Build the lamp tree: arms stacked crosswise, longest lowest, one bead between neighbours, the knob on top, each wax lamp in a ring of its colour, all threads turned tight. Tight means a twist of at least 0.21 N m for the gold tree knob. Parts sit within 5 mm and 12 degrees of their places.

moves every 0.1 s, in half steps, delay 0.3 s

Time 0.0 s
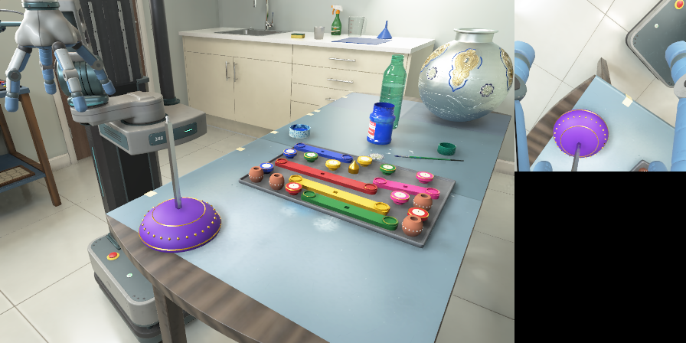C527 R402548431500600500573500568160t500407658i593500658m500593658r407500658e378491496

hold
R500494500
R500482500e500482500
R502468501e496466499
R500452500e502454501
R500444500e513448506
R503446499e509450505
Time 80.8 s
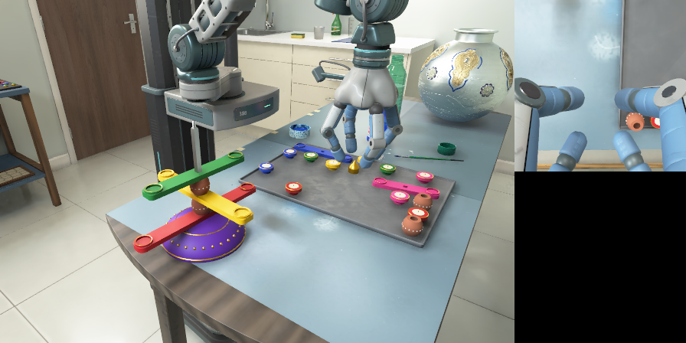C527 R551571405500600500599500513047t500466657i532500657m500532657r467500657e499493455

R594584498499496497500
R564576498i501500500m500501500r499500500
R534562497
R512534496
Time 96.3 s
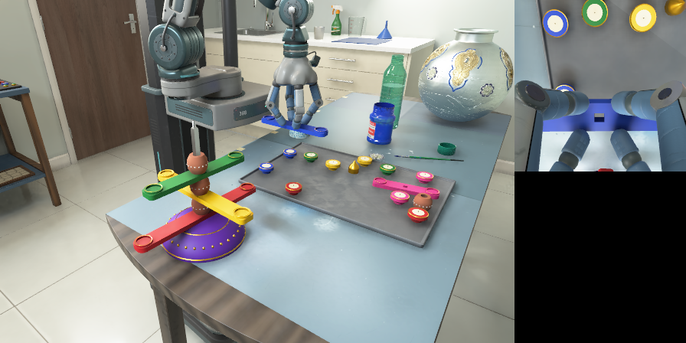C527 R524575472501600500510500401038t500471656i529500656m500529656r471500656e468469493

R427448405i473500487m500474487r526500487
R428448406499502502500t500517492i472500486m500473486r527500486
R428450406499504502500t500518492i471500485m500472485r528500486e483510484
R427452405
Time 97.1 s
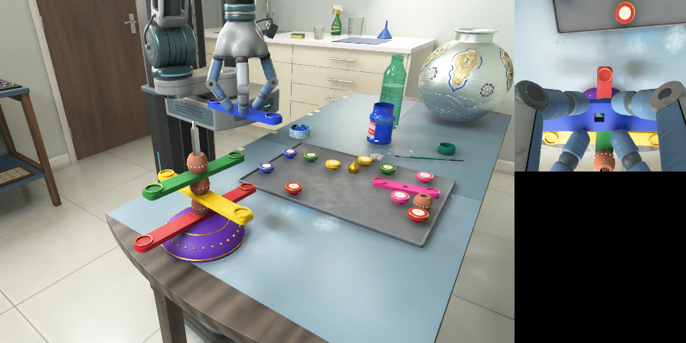C527 R491552430501600500506500400038t500471656i529500656m500529656r471500656e453469489

R441474422497502501500
R456490443497502501500
R478498469
hold
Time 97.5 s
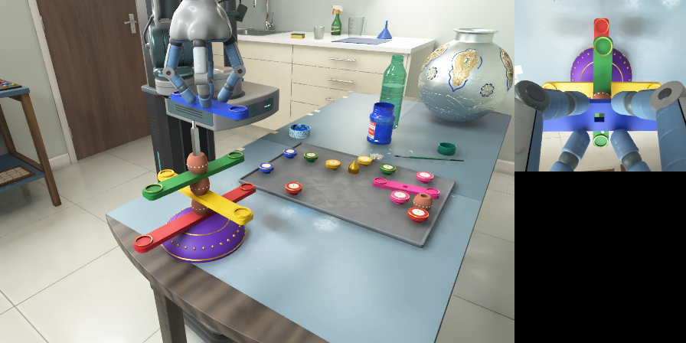C527 R477544413501600501504501400038t500471656i529500656m500529656r471500656e452472480

hold
hold
R500500500
R500510500
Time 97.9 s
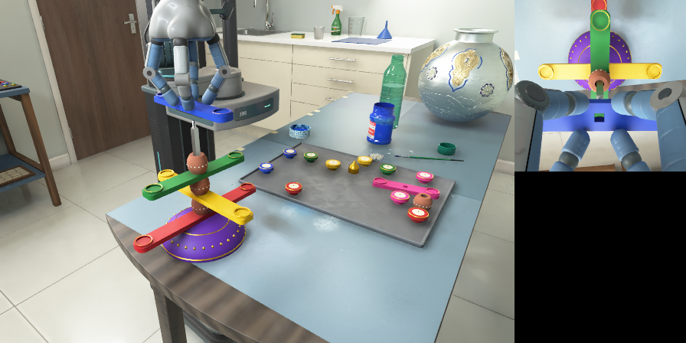C527 R471542405501600500503500400038t500471656i529500656m500529656r471500656e451473474

R504528502497500501500
R503538503
R503534503
R502532501e496510494
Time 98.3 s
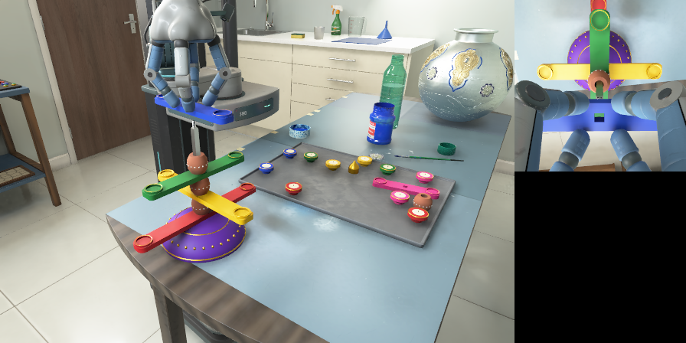C527 R471544405500600500503500400038t500471656i529500656m500529656r471500656e451473474

R501534498
R498542499
R502554501
R502554501
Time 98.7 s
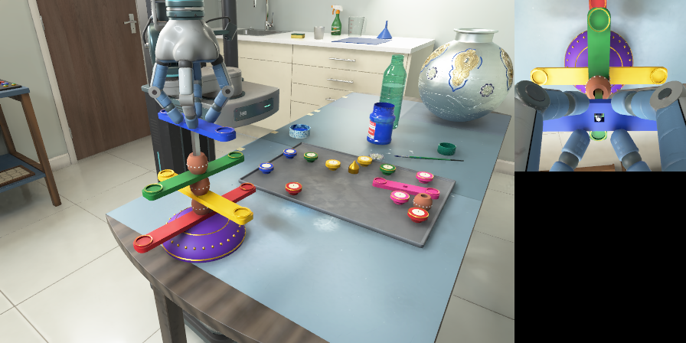C527 R472552405500600499503499400038t500471656i528500656m500529656r471500656e451474474

R500542500
R500526500
hold
hold
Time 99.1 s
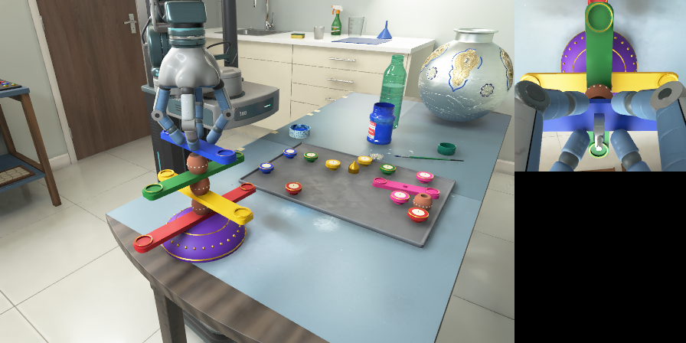C527 R472561405500600499503499400038t500471656i529500656m500529656r471500656e451476472

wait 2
R500500500r528500485
Rt500512494i480500490m500480490r520500490
Rt500499499i497500498m500497498r503500498
Rt500490501i509500501m500509501r491500501
Rt500488502i512500501m500511501r489500502
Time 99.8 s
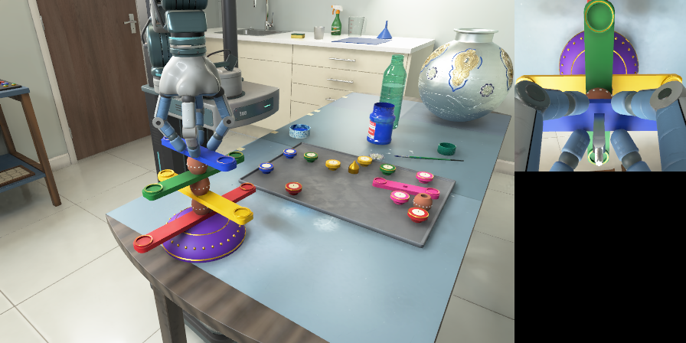C527 R472564405500600499503499400038t500471656i529500656m500529656r471500656e452477472

Ri512500502m500512502r488500502
Rt500496501i506500501m500506501r494500501
Rm500502500r498500500
Rt500501500
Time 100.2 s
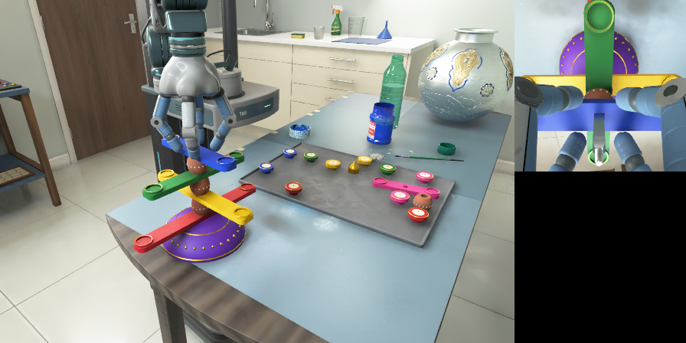C527 R472564405500600499503499400051t500464657i534500657m500534657r466500656e452477472

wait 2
R500464500
R504428502
R518404503
R538406507t500501500i499500500r501500500
R579446513502498501500t500504499i494500499m500495499r506500499
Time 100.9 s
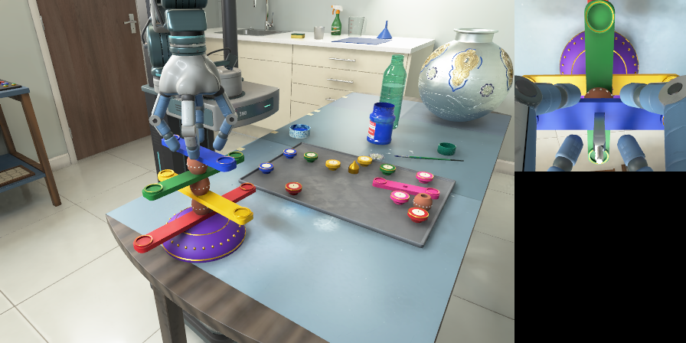C527 R472562405500600499503499400060t500461658i540500658m500540657r460500657e451476472

R613496519502496501500t500502500i497500500m500497500r503500500
R632528522t500503499i495500499m500496499r504500499e557512482
R630538521500496500500t500500501i500500501m500499500r500500501e558516480
R625540521500496500500t500502499i496500499m500497499r504500499e562518480
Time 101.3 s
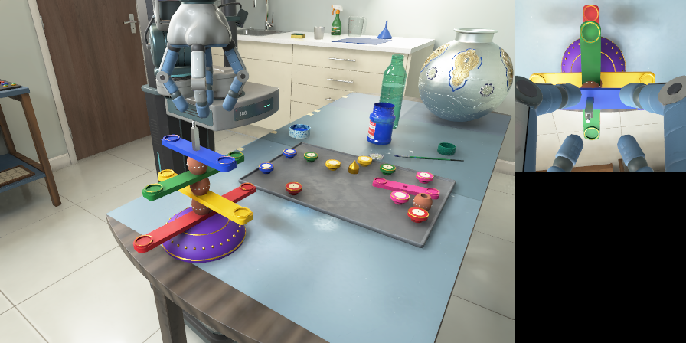C527 R477545406500600498503498400059t500461658i539500658m500540657r460500657e455473475

R627544522500496500500t500500501i501500500m500499501r500500501
R627546522501496498500m500500501
R625546523501494498500t500499500i501500500m500502501
R623548520t500501500m500500501r501500500
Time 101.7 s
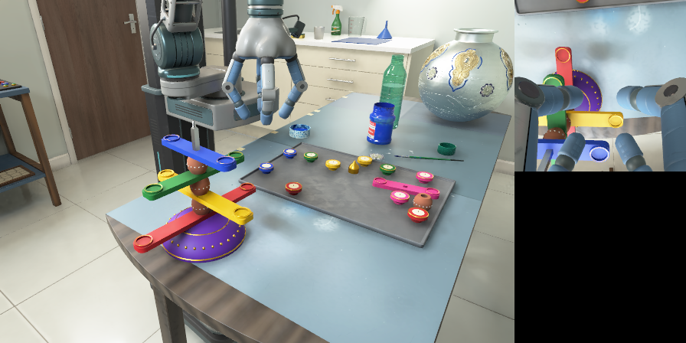C527 R504550411499600499506499400053t500464657i536500657m500536657r464500657e468476471

R623550520500496500500m500499500
R622552520499496497500t500504499i495500499m500494499r506500498
R621552522499494497500t500501500i501500500m500499500r501500500
R621552522i500500501e590552487
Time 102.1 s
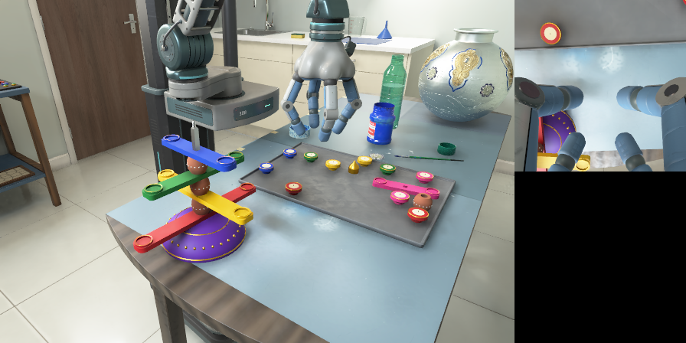C527 R534562416499600500509500400053t500464657i536500657m500536657r464500658e485481466

R622554520500496500500i501500501
R620558519499496497500
R617562520499496497500r499500500
R613568519499496497500
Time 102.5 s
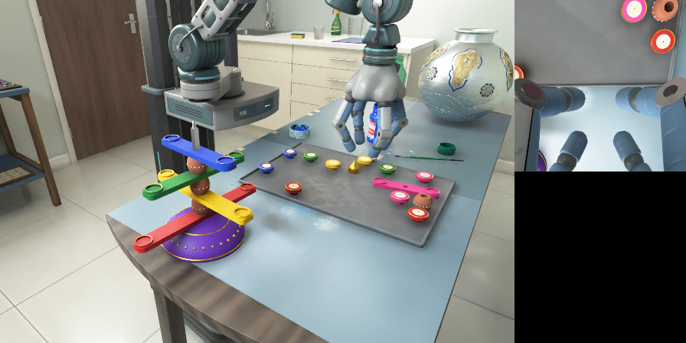C527 R560573420500600500513500401048t500466657i535500657m500534657r467500657e504490462

R605570517498496499500
R577566512
R547556506499498497500
R520534499
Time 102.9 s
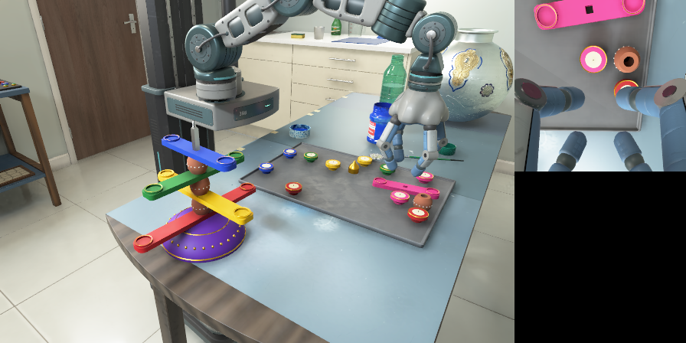C527 R582584424500600500515500401050t500466657i535500658m500534658r466500657e525503461

hold
hold
R500498500500500500500
hold
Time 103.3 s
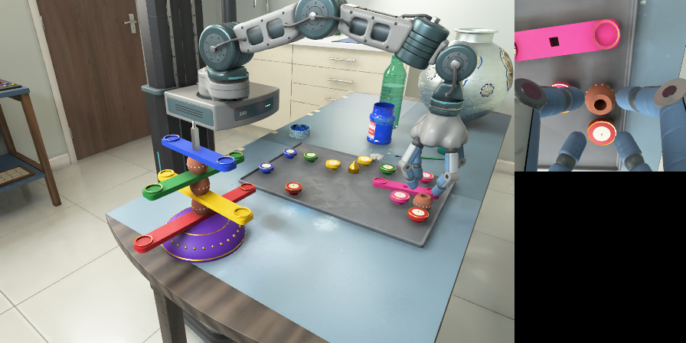C527 R597598427500600500517500401050t500466657i535500658m500534658r466500657e537513462

hold
R499528502
R498554504e503530497
R498558504e503534497
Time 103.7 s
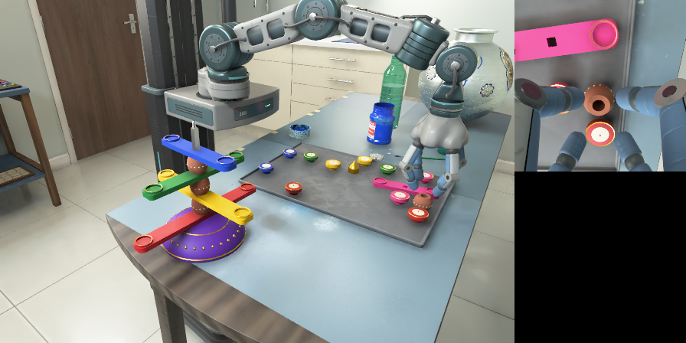C527 R597597427500600500517500401050t500466657i535500658m500534658r466500657e537513461

R498542499
R498522499
hold
hold
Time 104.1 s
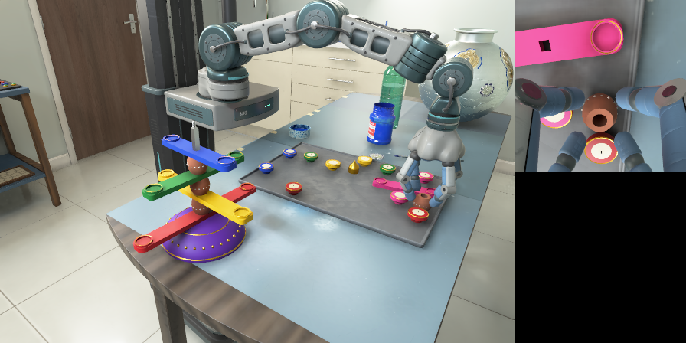C527 R597606427500600500517500401050t500466657i535500658m500534658r466500657e537518461

Rt500505500i495500500m500495500r505500500
hold
Rt500505500i494500500m500495500r505500500
Rt500505500i494500500m500495500r505500500
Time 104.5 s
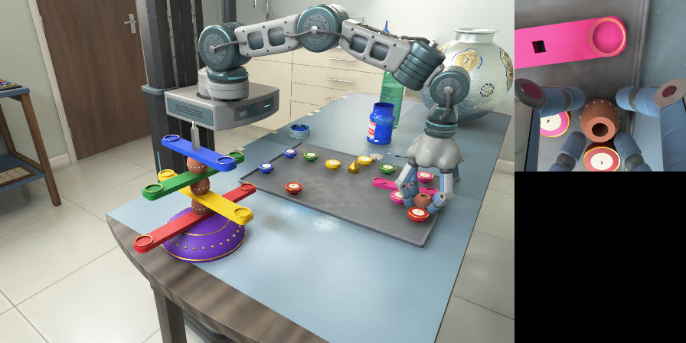C527 R597609427500600500517500401049t500466657i535500658m500534658r466500657e538519461

Rt500505500i495500500m500495500r505500500
Rt500505500i495500500m500495500r505500500
Rt500502499i497500499m500497499r502500499
Rt500504498i492500497m500493497r507500497
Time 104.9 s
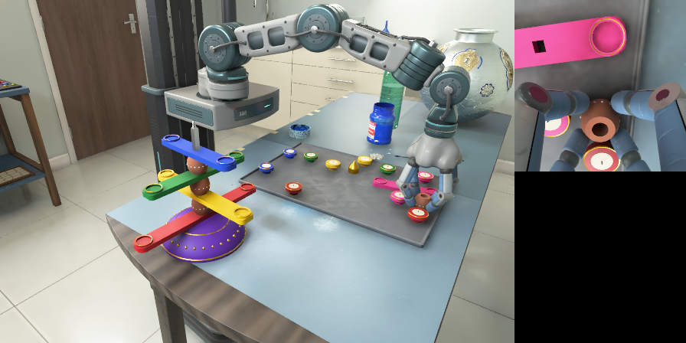C527 R597609427500600500517500401037t500472658i528500658m500528658r472500658e538519461

Rt500507496i488500494m500488494r512500494
Rt500508496i487500494m500487494r513500494
Rr512500495
Rm500488495
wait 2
R496468498
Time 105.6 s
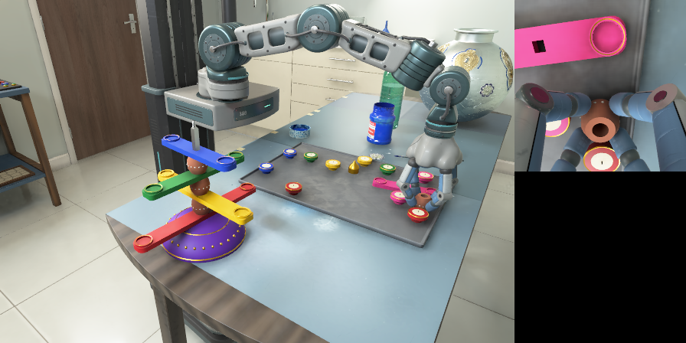C527 R597609427500600500517500401033t500474657i526500657m500527657r473500657e538519461

R488436497
R458416491500498500500
R425416489
R402422481500498500500
R393428482e405436500
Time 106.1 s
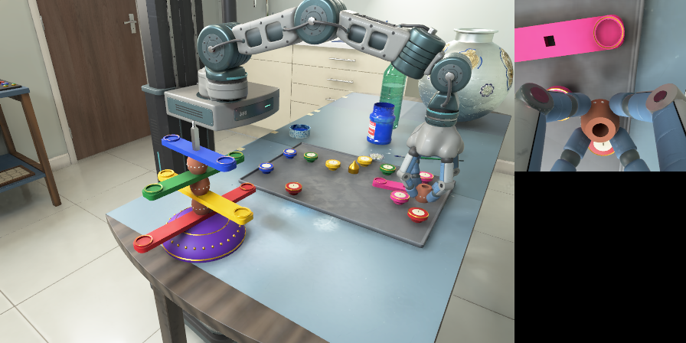C527 R596602427500600500517500401033t500474657i526500657m500527657r473500657e536515461

R391436481502498501500
R389438480501496503500
R387442480
R387442482502498501500
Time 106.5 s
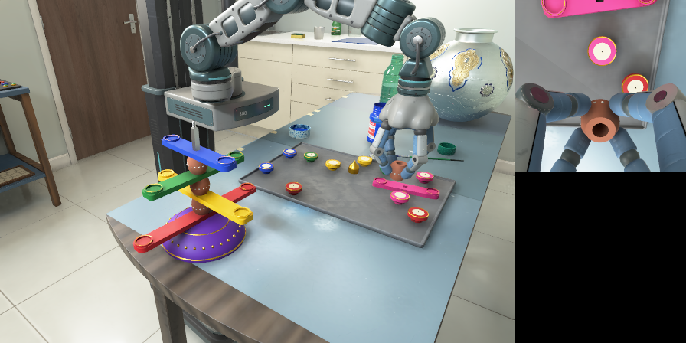C527 R574584423501600499519499402033t500474657i526500657m500527657r473500657e519500461

R385444481502498501500
R385446481
R387446481501496503500
R387446480e419474519
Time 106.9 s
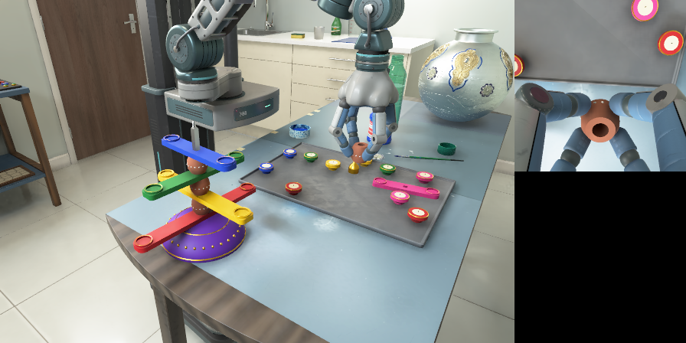C527 R551572419501600500521499402033t500474657i526500657m500527657r473500657e499488463

R385448479500498500500
R383448480500498500500
R385450481
R387450480502498501500
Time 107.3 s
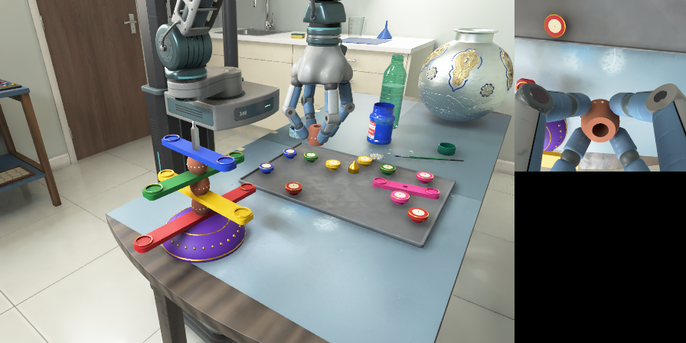C527 R527561415500600500523499403033t500474657i526500657m500527657r473500657e481481467

R385452479502496501500
R384452478
R385454481499498502500
R388458482499498502500
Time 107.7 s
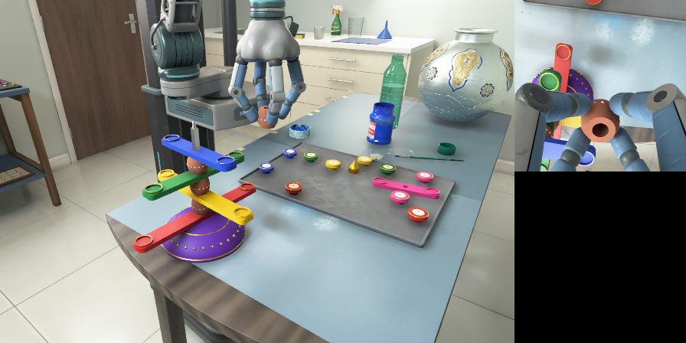C527 R502550411501600500525500403033t500474657i526500657m500527657r473500657e466476471

R407474484
R432488487
R464498494
hold
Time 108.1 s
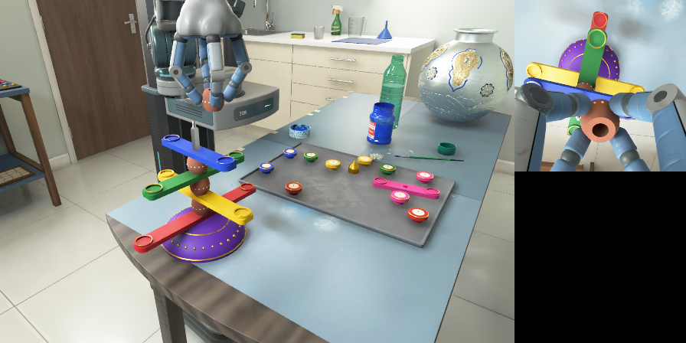C527 R481542407501600500527499404033t500474657i526500657m500527657r473500657e455473475

hold
R503500499
R500500500500498500500
R500500500
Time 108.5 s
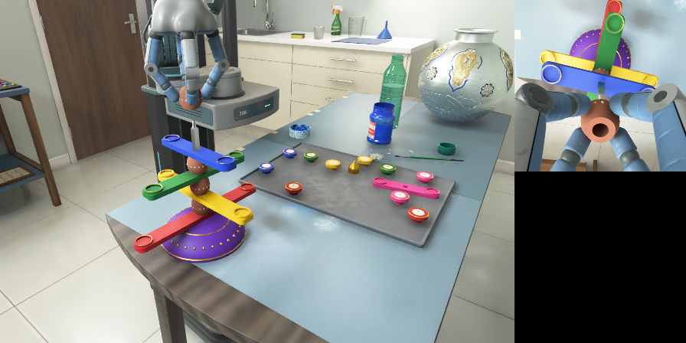C527 R471540405500600500527500404033t500474657i526500657m500527657r473500657e451473475

hold
hold
R502522501e497508497
R502544501e495512496
R499548502
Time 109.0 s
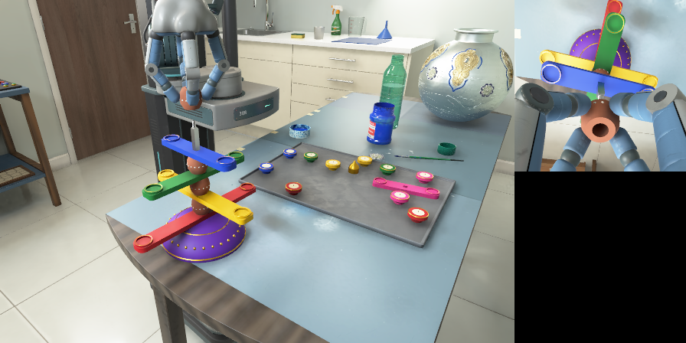C527 R471540405500600500527500404033t500474657i526500657m500527657r473500657e451473475

R500542500
R502546501
R500554500t500506498
R499550502
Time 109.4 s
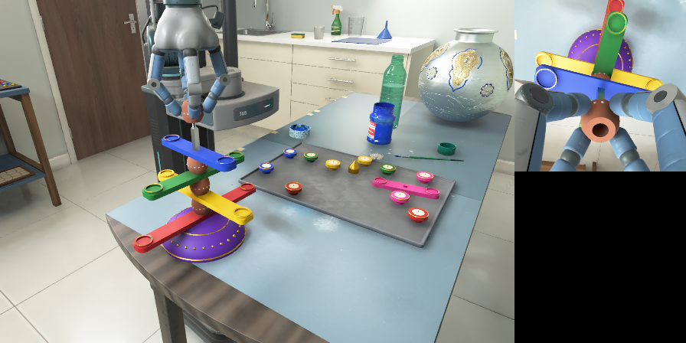C527 R471547405500600500527500404033t500474657i526500657m500527657r473500657e451475474

R499540502
R500522500
hold
hold
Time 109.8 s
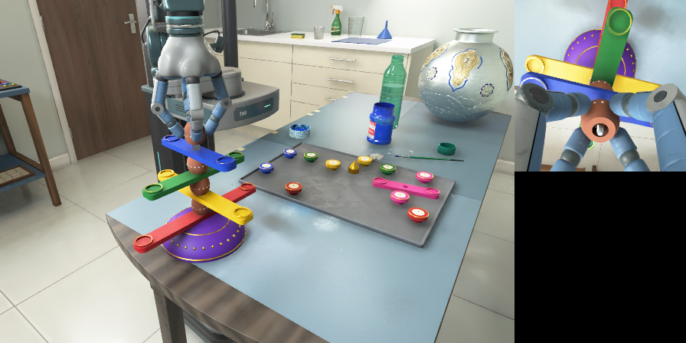C527 R472558405500600500527500404034t500474657i526500657m500527657r473500657e451476473

Rt500505498i491500496m500491496r509500496
Rt500502500i497500499m500497499r503500499
Rt500499500i501500500m500501500r499500500
Rt500497500i503500500m500503500r497500500
Rt500495500i505500500m500505500r495500500
Rt500493500i508500500m500507500r493500500
Ri506500500m500505500r495500500
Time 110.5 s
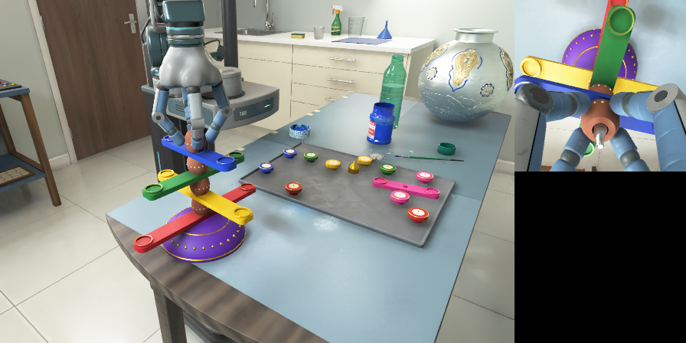C527 R472561405500600500527500404035t500473657i527500658m500528657r472500657e451477472

Rt500497500
Ri501500500
hold
hold
